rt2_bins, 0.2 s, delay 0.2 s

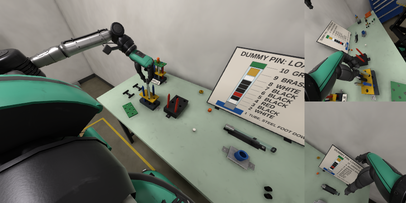R 564 -88 1314, 0 0 -100, 100 0 0, 96, tips 15 -12 123, 21 106 124, 4 106 125, -13 107 122, -28 104 102. L 397 343 1046, 0 -7 -100, -30 95 -7, 0, tips 15 -40 124, 24 -57 125, 6 -51 124, -11 -43 56, -22 -42 51. Base. Head 39 43. Camera 101 52 1337, 51 45 -73, 62 -78 -5

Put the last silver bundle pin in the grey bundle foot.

0 128 128 128 128 128 128 0 128 128 128 128 128 128 128 128 128 128 128 128 128 128 128 128 128 125 128 128 128 255 128 128 128 128 128 128 128 128 128 128 128 128 128 128 128 128 128 128 128 128
